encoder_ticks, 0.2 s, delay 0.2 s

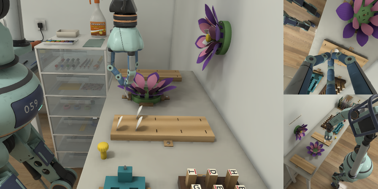R joints -2 17 126 -1 30 -1, 371 11 135, 1 0 -100, 100 5 1, 1, tips 0 -9 147, 7 4 146, -6 4 147. Torso joints 290. Base. Camera 481 -534 365, -10 89 -44, 99 13 3
2027,2236,3485,2039,2389,2041,1,0,-9,147,7,4,146,-6,4,147,290,0,0,2048

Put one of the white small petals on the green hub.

1887,2272,3393,2011,2444,2457,0,0,-5,145,4,2,144,-3,2,145,290,0,0,2048
